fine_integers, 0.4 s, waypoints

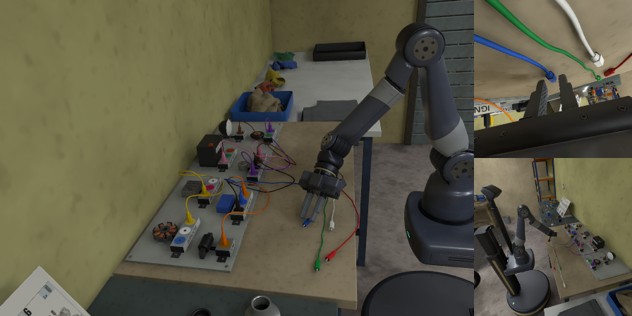R 463 208 23, 31 70 -64, -91 40 0, 21. Base. Camera 372 1089 684, 26 -85 -46, -96 -24 -11
46261,20771,2266,-12757,19602,6003,2053,0,0,0

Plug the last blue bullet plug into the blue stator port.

46306,20912,1689,-12726,19571,6029,2053,-7,21,3
